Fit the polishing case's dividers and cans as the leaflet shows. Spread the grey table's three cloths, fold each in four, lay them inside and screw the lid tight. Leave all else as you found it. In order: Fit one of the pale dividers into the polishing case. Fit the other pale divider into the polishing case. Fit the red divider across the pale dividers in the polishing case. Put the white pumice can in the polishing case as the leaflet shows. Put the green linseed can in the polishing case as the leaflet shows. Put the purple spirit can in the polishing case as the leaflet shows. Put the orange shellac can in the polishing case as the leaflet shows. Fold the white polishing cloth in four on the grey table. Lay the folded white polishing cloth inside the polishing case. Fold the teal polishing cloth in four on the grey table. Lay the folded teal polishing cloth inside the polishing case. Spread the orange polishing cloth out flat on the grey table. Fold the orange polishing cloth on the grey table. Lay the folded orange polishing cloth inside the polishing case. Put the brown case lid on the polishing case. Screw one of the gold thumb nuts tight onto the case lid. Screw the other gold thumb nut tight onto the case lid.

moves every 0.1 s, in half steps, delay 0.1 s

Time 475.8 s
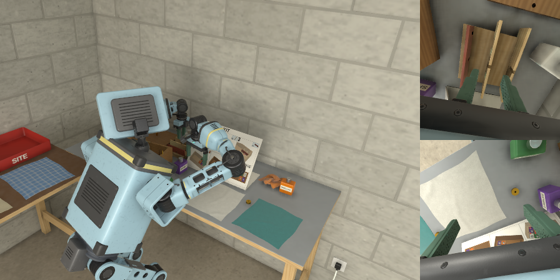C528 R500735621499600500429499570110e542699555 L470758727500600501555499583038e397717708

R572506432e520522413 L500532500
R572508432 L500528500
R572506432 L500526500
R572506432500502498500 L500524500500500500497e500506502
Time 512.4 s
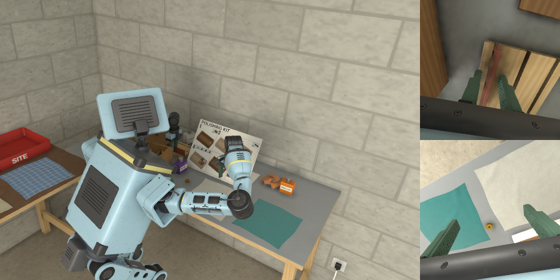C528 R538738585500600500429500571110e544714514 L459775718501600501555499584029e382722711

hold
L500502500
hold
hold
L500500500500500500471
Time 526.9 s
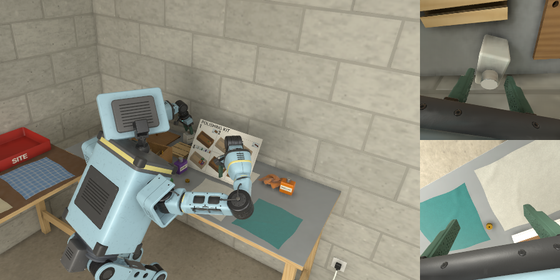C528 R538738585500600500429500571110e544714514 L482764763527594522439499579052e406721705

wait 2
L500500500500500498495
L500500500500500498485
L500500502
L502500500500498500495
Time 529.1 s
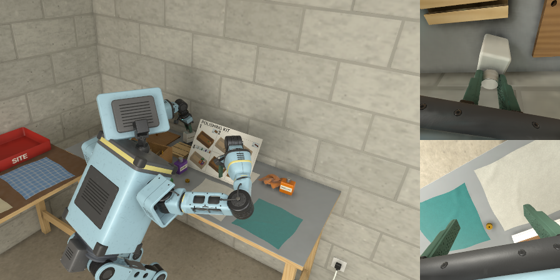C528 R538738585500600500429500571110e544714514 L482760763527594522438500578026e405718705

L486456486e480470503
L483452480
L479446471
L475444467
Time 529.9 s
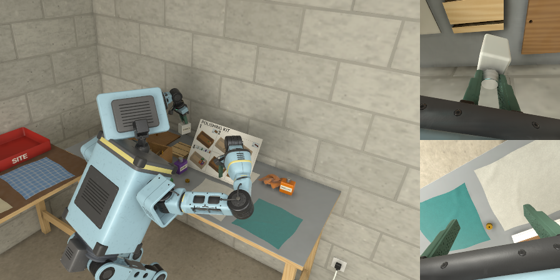C528 R538738585500600500429500571110e544714514 L472737750527594522437500578026e390707707

L467474445500488500500e452482501
L464486437498486500500e450486501
L464492431498484500500e452494501
L462494429500482500500e454494499
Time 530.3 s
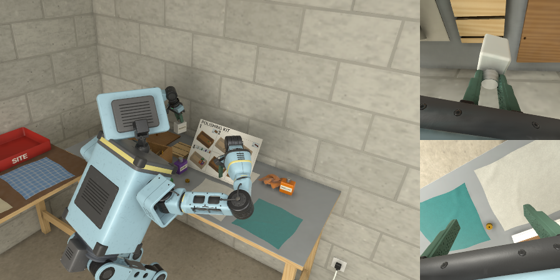C528 R538738585500600500429500571110e544714514 L466733738525594524431500572026e379705707

L462496429500482500500e458492497
L462496429498482500500e462490495
L464496427498482500500
L464496427498482502500
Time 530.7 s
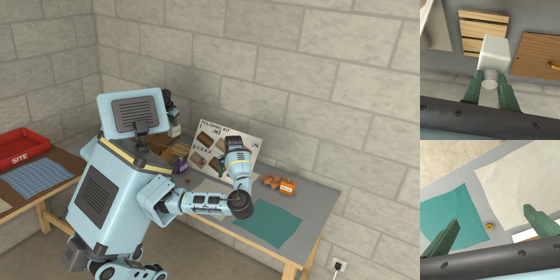C528 R538738585500600500429500571110e544714514 L457733722522594528421500562026e370703706

L464496427500482502500
L462496429500482500500
L466496431498484500500
L470500437498486500500e488488494
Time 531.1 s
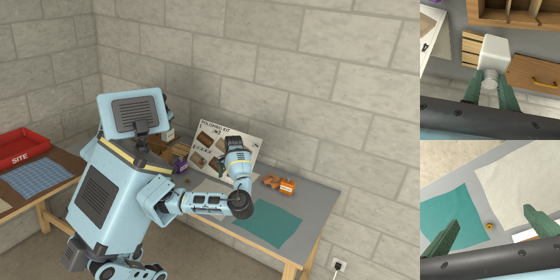C528 R538738585500600500429500571110e544714514 L449732707518594530414500551026e366702705

L475502445500488500500e492486494
L481504451500490500500e496486494
L487506458498492500500e502490496
L491506464498492500500
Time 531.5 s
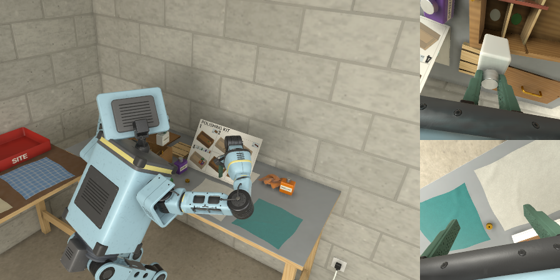C528 R538738585500600500429500571110e544714514 L443733695515594531410500543026e365699704

L493506470
L495506474500496500500
L497504480500496500500
L496502486
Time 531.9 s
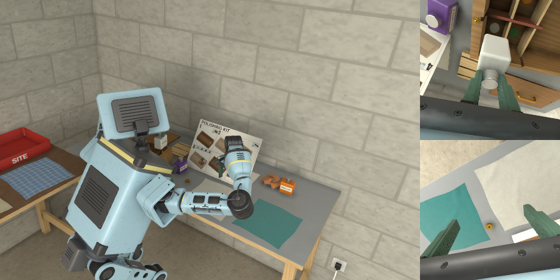C528 R538738585500600500429500571110e544714514 L442734688514594532408501539026e366698704

L498500492
hold
hold
L502504500
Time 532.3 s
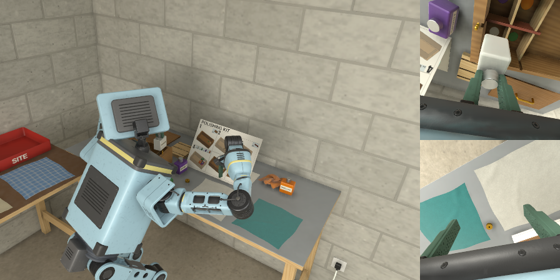C528 R538738585500600500429500571110e544714514 L441735687514594531408501539026e366698704

L502508500
L500512500
L500516500
L500520500
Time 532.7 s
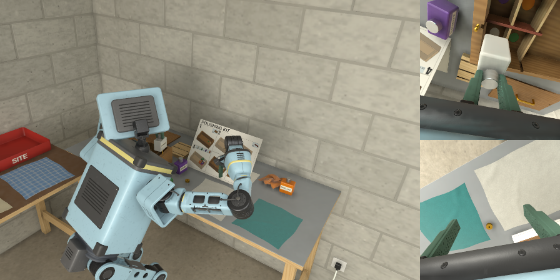C528 R538738585500600500429500571110e544714514 L442738687514594531408501539026e366699704

L502522500
L502526500
L500530500
L500532500
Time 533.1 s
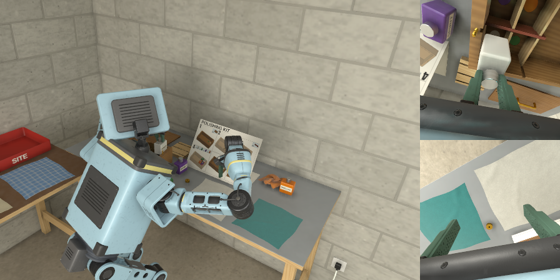C528 R538738585500600500429500571110e544714514 L442743687514594531408501539026e366702705

L500530500
L500530500e502506500
L500530500
L500530498
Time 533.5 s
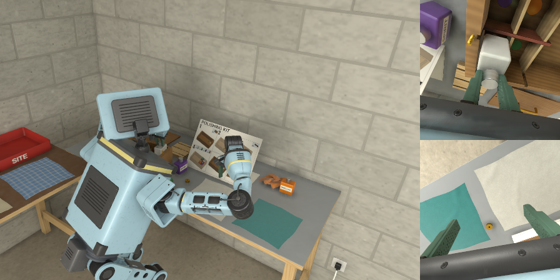C528 R538738585500600500429500571110e544714514 L442751687514594531408501539026e366704706

L498530498
L500530500
L500528500
L500524500
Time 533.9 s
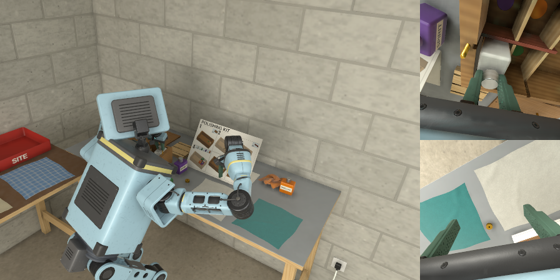C528 R538738585500600500429500571110e544714514 L442757687514594531408501539026e366707707

L500516500502498500500
L500512500
L500510500
L500508500
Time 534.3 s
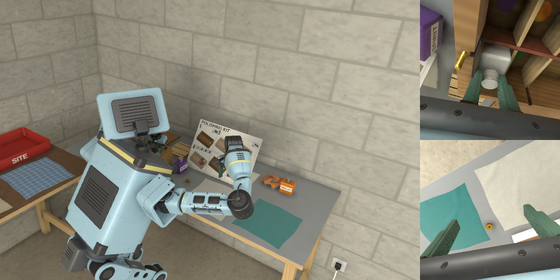C528 R538738585500600500429500571110e544714514 L442761687514594532408500538026e367709708

L500506500
L500506500
L500506500
L500504500
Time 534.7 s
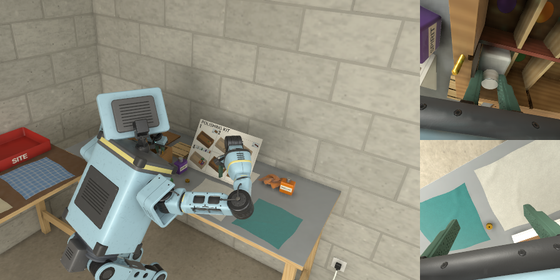C528 R538738585500600500429500571110e544714514 L442762687514594532407500538026e367709708

hold
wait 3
L500502498500500500507
hold
L500502500498500500510
